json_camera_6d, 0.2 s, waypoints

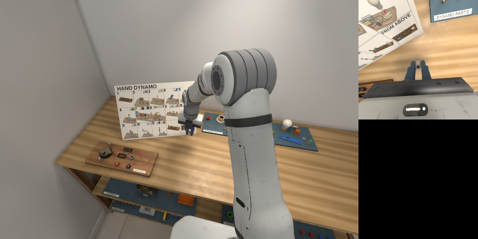R 53 67 832, 0 71 71, 96 21 -21, 14. Base. Camera 730, 0 -71 -71
{"arm": {"position": [0.053, 0.067, 0.832], "rotation": [0.295, -0.675, 0.677, 0.956, 0.206, -0.211], "gripper": 0.014}, "base": [0.000, 0.000, 0.000]}

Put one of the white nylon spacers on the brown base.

{"arm": {"position": [-0.053, 0.069, 0.822], "rotation": [0.258, -0.681, 0.685, 0.966, 0.185, -0.180], "gripper": 0.011}, "base": [0.001, 0.000, 0.000]}
